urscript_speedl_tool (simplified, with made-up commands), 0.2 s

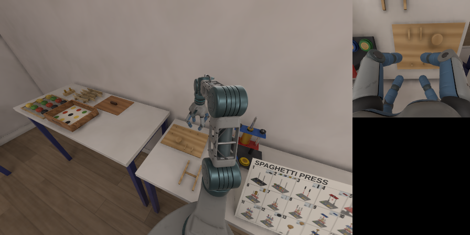R 130 569 618, 0 100 0, -32 0 95, 62, tips 0 -40 158, 41 0 157, 0 40 158, -40 0 158. Base. Camera 759, 0 64 77, 100 0 0

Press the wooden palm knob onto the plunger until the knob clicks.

speedl(in_tool([0.160, 0.072, 0.160, 0.00, 0.00, 0.00]), a=5)
rq_move(157)
set_thumb([0.000, 0.000, 0.000])
set_index([0.000, 0.000, 0.000])
set_middle([0.000, 0.000, 0.000])
set_ring([0.000, 0.000, 0.000])
set_base([0.000, 0.000, 0.00])
